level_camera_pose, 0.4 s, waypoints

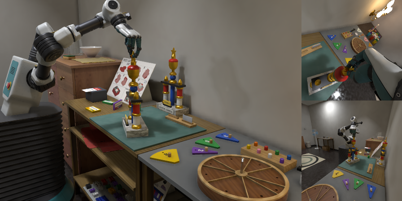R -79 122 1213, 0 100 0, 84 -1 -54, 1, tips 15 40 124, 25 55 126, 6 57 124, -10 43 56, -22 41 51. Base. Camera 1210, 0 27 96, 100 0 0
R480531553500600500584499446001t500500500i500500500m500500500r500500500l500500500 B500500500

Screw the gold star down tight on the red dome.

R480531553500600501565500424000t507540475i494480490m499481490
